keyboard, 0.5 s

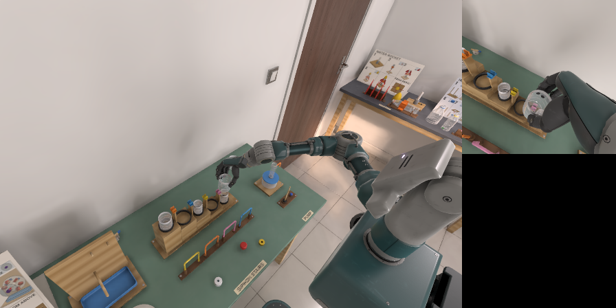R 40 776 645, -22 94 -27, -76 1 64, 45, tips 15 18 124, 21 78 125, 4 78 126, -12 72 122, -27 75 110. Base. Camera 1005, 6 69 72, 100 -8 0

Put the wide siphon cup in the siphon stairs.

> a40 f38 w6 e2 x15
